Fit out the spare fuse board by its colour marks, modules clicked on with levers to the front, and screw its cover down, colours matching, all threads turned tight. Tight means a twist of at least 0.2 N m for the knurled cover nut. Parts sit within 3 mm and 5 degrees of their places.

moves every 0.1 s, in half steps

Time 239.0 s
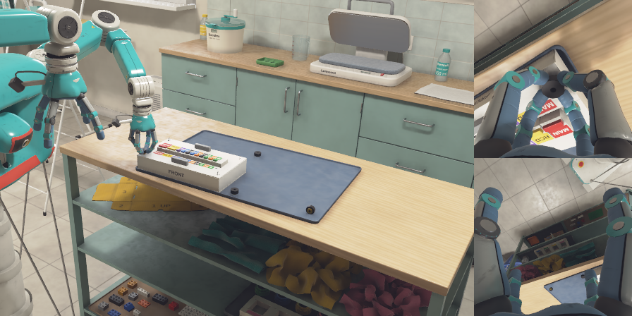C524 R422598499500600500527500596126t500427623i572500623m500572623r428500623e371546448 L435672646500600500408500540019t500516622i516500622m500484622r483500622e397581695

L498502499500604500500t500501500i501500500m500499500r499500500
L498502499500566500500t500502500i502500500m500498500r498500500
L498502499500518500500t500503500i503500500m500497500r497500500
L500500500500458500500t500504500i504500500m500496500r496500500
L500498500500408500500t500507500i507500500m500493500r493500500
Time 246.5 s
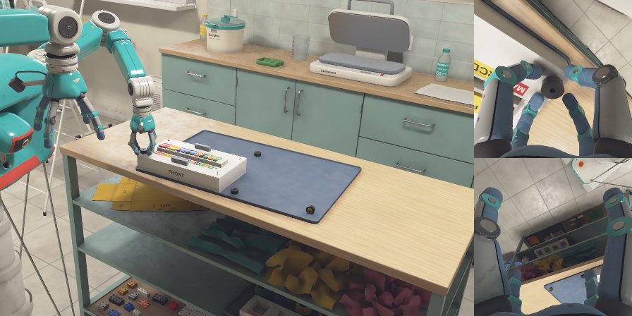C524 R422598499500600500527500596126t500427623i572500623m500572623r428500623e371546448 L435672645500600500436500423037t500526623i525500623m500475623r474500623e397582696

L500496500498380499500
L500498500498380499500
L497498501500382500500e501494498
L498498499500382500500
L500496500501382498500
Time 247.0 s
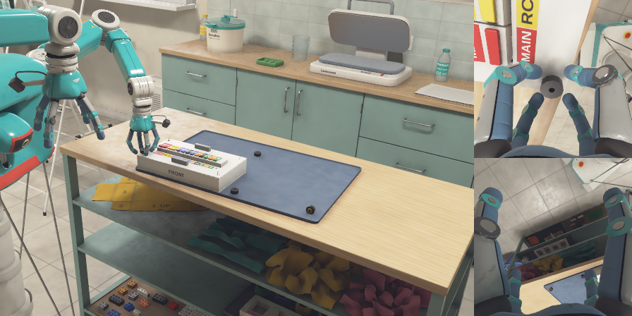C524 R422598499500600500527500596126t500427623i572500623m500572623r428500623e371546448 L435672645500600499552499415037t500526623i526500623m500475623r474500623e397581695

L497498501500382500500
L497498501500382500500
L500498500500382500500
L500498500500382500500
L500498500500380500500
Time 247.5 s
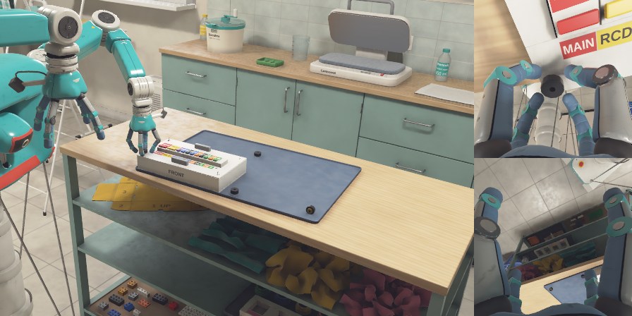C524 R422598499500600500527500596126t500427623i572500623m500572623r428500623e371546448 L435672645500600500600500509037t500526623i526500623m500475623r474500623e397581696

L498498499500380500500
L498496499500382500500
L497496501500382500500
L499498502500382500500
L500498500500382500500t500497500i496500500m500504500r503500500e504496497
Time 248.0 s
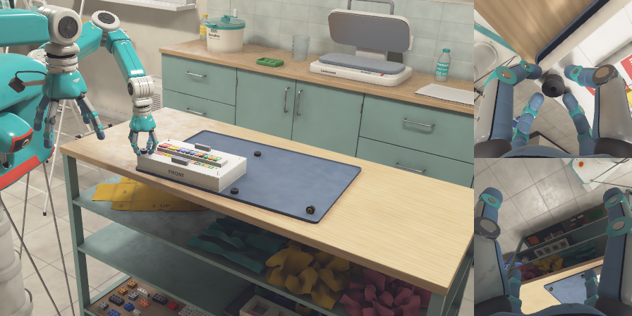C524 R422598499500600500527500596126t500427623i572500623m500572623r428500623e371546448 L435672645500600500535500594037t500526623i526500623m500475623r474500623e397582696

L498498499500380500500t500490500i490500500r510500500
L500496500501390498500i495500500m500504500
L497498501500430500500t500496500i495500500m500505500r504500500
L497498501500474500500t500501500i496500500r504500500
L498498499500494500500m500505500r500500499
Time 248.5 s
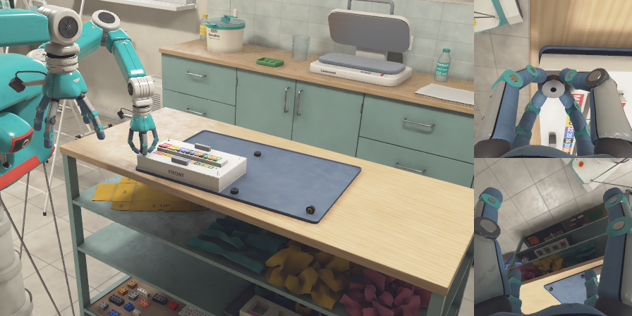C524 R422598499500600500527500596126t500427623i572500623m500572623r428500623e371546448 L435672645500600500471500596025t500520623i518500624m500481623r481500623e397581695

Lt500494498i493500497m500506497r508500497
Lt500485493i481500489m500517490r520500489
Lt500478488i472500481m500526482r530500481
L500496500500508500500t500479488i472500481m500527482r530500480
L500496500500546500500m500526483
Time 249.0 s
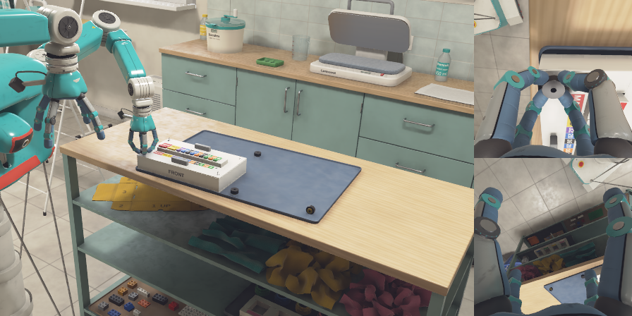C524 R422598499500600500527500596126t500427623i572500623m500572623r428500623e371546448 L435672645500600500472499596019t500517622i516500622m500484621r483500622e397582695

L498496499500588500500
L498496499500608500500t500481489i473500482m500525484r528500482
L498496499500610500500i474500482
L498496499500610500500t500480488i472500481m500526483r529500481
L498496499500610500500t500481489i474500483m500524485r527500482
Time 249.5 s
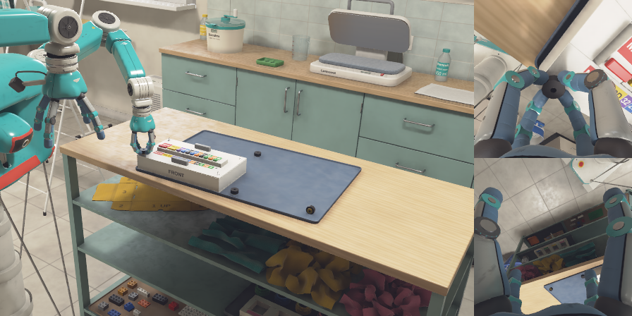C524 R422598499500600500527500596126t500427623i572500623m500572623r428500623e371546448 L435672646500600501570499572019t500517622i516500622m500484621r483500622e397582696

L498496499500610500500t500479486i471500479m500527481r530500478
L498496499500610500500t500476484i468500475m500530478r533500475
L499496497499610502500t500474482i465500472m500533474r536500471e505494496
L499496497499612502500i465499470m500534473r536499470
L499496497500612500500t500474481i464499470
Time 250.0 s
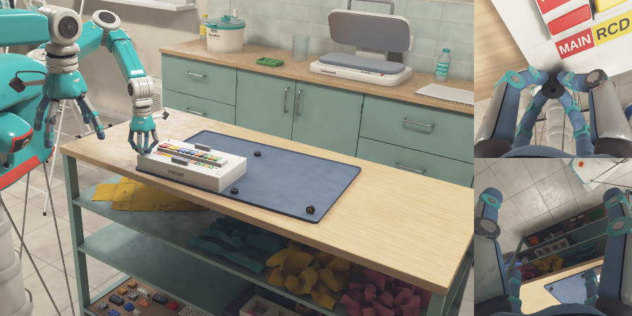C524 R422598499500600500527500596126t500427623i572500623m500572623r428500623e371546448 L435672646500600500597500476018t500516622i516500622m500484621r484500622e397581695

L498496499500610500500i464499470r536499470
L498496499500610500500r536499470
L498496499500610500500r536499470
L498496499500610500500
L498496499500610500500
